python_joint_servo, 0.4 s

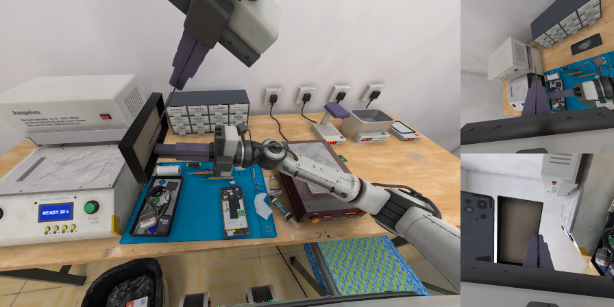R joints 47 31 -62 107 -41 26 11, 409 127 243, 1 99 13, 1 13 -99, 2. L joints 149 -2 -109 88 -68 103 62, 433 57 388, 49 51 -71, -2 -81 -59, 0. Torso joints 267. Base. Head -5 46. Camera 150 -7 488, 69 -6 -72, -9 -100 0
right.servo_j([0.826, 0.542, -1.087, 1.863, -0.711, 0.458, 0.188])
right.gripper.move(0.002)
left.servo_j([2.604, -0.036, -1.898, 1.535, -1.181, 1.799, 1.075])
left.gripper.move(0.000)
torso.move(0.267)
base.move(0.000, 0.000, 0.000)
head.move(-0.086, 0.799)

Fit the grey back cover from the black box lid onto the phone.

right.servo_j([0.823, 0.541, -1.086, 1.861, -0.711, 0.460, 0.185])
right.gripper.move(0.006)
left.servo_j([2.607, -0.045, -1.894, 1.517, -1.181, 1.807, 1.065])
